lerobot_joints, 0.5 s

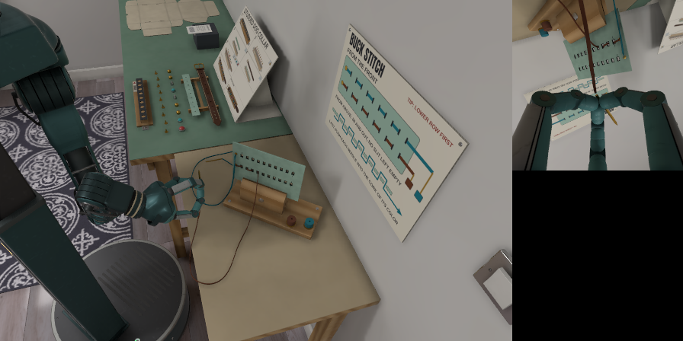R joints 109 10 143 47 -109 -79, 195 -345 215, 94 -31 -15, 32 59 74, 0, tips 0 -8 136, 10 6 137, -4 2 137. Torso joints 581. Base. Camera -194 -753 889, 56 37 -74, 59 -81 4
{"j1.pos": 108.9, "j2.pos": 9.9, "j3.pos": 142.8, "j4.pos": 46.9, "j5.pos": -109.3, "j6.pos": -78.8, "grip.pos": 0, "thumb_x.pos": 0.0, "thumb_y.pos": -8.0, "thumb_z.pos": 135.9, "index_x.pos": 10.4, "index_y.pos": 6.0, "index_z.pos": 137.2, "middle_x.pos": -4.1, "middle_y.pos": 2.4, "middle_z.pos": 137.4, "t1.pos": 581.1, "forward.pos": 0.0, "left.pos": 0.0, "turn_left.pos": 0.0}

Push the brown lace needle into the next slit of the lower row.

{"j1.pos": 77.7, "j2.pos": 12.4, "j3.pos": 131.2, "j4.pos": 4.3, "j5.pos": -102.7, "j6.pos": -87.8, "grip.pos": 1, "thumb_x.pos": 0.0, "thumb_y.pos": 2.7, "thumb_z.pos": 127.4, "index_x.pos": -8.2, "index_y.pos": -4.8, "index_z.pos": 121.8, "middle_x.pos": 13.6, "middle_y.pos": -7.5, "middle_z.pos": 120.1, "t1.pos": 581.2, "forward.pos": 0.0, "left.pos": 0.0, "turn_left.pos": 0.0}
